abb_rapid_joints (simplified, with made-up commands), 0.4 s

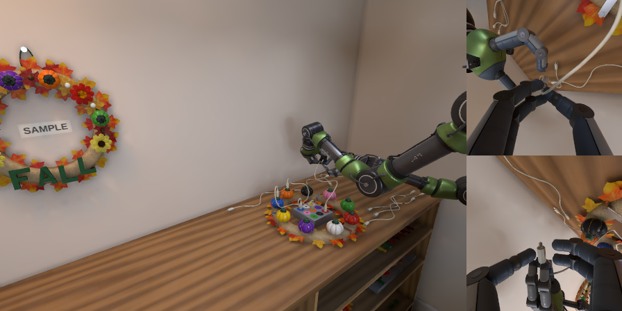R joints -26 6 97 -67 -29 -67, 678 34 156, 77 49 -40, -63 59 -51, 22, tips 0 -20 130, 12 19 131, -12 19 130. L joints -3 35 84 13 -93 -111, 691 57 188, 0 -75 -66, 63 51 -59, 0, tips 0 5 145, 12 -9 147, -12 -1 145. Torso joints 612. Base. Camera -94 1071 630, 81 -49 -31, -53 -85 -3
T_ROB_R: MoveAbsJ [-26.2,6.3,97.5,-66.9,-28.6,-66.7], v10, fine, tool0;
T_ROB_R: g_MoveTo 22.0;
T_ROB_R: Set_thumb [0.0,-20.3,129.7];
T_ROB_R: Set_index [11.5,19.1,130.6];
T_ROB_R: Set_middle [-11.5,18.6,130.1];
T_ROB_L: MoveAbsJ [-3.3,34.9,83.7,13.0,-93.1,-111.4], v10, fine, tool0;
T_ROB_L: g_MoveTo 0.0;
T_ROB_L: Set_thumb [0.0,4.9,144.7];
T_ROB_L: Set_index [11.5,-9.1,146.9];
T_ROB_L: Set_middle [-11.5,-1.0,144.8];
Set_torso [611.9];
Set_base [0.0,0.0,0.0];

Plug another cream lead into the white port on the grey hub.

T_ROB_R: MoveAbsJ [-28.7,-5.3,114.6,-46.8,-35.5,-93.7], v300, fine, tool0;
T_ROB_R: g_MoveTo 22.4;
T_ROB_R: Set_thumb [0.0,-20.2,129.8];
T_ROB_R: Set_index [11.5,19.0,130.7];
T_ROB_R: Set_middle [-11.5,18.8,129.9];
T_ROB_L: MoveAbsJ [-2.5,31.3,95.0,9.9,-100.0,-122.0], v150, fine, tool0;
T_ROB_L: Set_thumb [0.0,-6.4,139.3];
T_ROB_L: Set_index [11.5,1.9,142.4];
T_ROB_L: Set_middle [-11.5,3.8,142.7];
Set_base [0.1,-0.1,0.0];
